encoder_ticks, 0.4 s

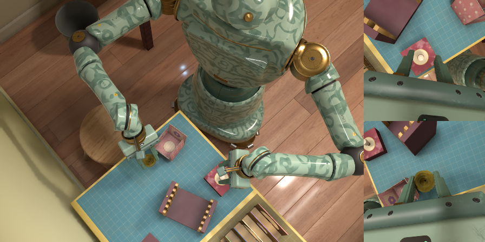R joints 101 32 -80 98 -118 83 -20, 584 -45 123, 23 42 -88, 89 -46 1, 38. L joints 88 57 -68 121 -121 92 -27, 499 175 95, 19 -37 -91, -88 -48 1, 44. Torso joints 199. Base. Camera 748 167 1310, -26 -15 -95, -49 87 0
3202,2409,1138,3163,707,2991,1819,38,3048,2693,1276,3424,672,3093,1744,44,199,0,0,2048

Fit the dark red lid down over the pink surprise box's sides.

3189,2447,1142,3297,762,2996,1725,37,3022,2703,1262,3431,638,3074,1769,44,199,0,0,2048
